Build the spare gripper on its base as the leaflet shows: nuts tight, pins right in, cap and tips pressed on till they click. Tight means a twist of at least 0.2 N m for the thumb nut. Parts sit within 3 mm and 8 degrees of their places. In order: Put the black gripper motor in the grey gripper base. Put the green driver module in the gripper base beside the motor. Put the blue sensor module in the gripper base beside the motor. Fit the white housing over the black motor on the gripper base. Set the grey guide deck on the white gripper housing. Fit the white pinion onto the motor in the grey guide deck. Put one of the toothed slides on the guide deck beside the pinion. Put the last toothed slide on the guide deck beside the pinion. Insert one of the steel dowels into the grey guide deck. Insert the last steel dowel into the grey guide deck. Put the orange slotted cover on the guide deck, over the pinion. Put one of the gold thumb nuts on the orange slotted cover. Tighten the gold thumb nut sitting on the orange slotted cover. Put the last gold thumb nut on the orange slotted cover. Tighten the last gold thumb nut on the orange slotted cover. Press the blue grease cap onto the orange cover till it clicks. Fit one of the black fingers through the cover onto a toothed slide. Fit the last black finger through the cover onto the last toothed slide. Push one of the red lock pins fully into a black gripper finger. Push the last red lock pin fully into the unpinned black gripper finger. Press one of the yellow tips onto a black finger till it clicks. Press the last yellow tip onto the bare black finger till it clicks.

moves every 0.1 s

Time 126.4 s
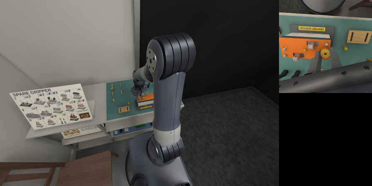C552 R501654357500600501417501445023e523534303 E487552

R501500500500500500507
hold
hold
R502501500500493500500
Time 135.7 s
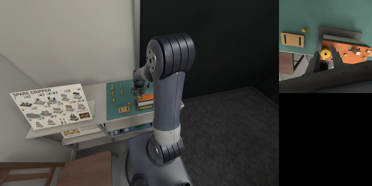C552 R501654357500600500570500572031e523534304 E487552

R502501500500442500500
R501501500500442500500
R501501500500441500500
R501501500501440500500
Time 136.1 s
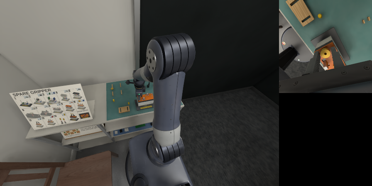C552 R501654357500600500489500599031e523534304 E487552

R501501500500441500500
R501500500500442500500
R502501500500442500500
R502501499500442500500
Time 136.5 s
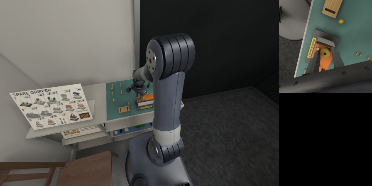C552 R501654357500600500416500555031e523534304 E487552

R501501500500447500500
R501500500500459501500
R501500500500475501469
R502501500500489500500
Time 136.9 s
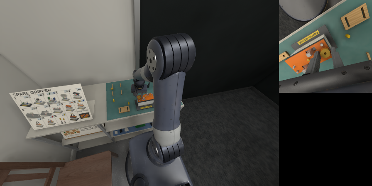C552 R501654357500600500400500496025e523534304 E487552

hold
hold
R501501500500507500500
R501501500500518500500
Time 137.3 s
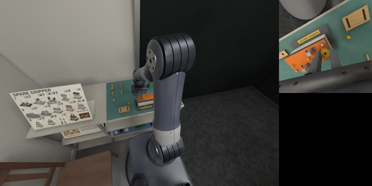C552 R501654357500600500400500497022e523534304 E487552

R501501500500533500500
R501501500500547500500
R501501500500555500500
R501501500500557500500
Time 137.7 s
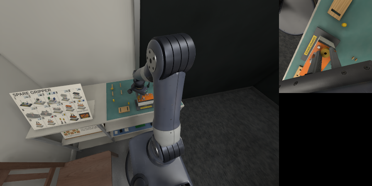C552 R501654357500600500418500557022e523534304 E487552

R501501500500558500500
R501501500500557500500
R501501500500558500500
R501501500500557500500
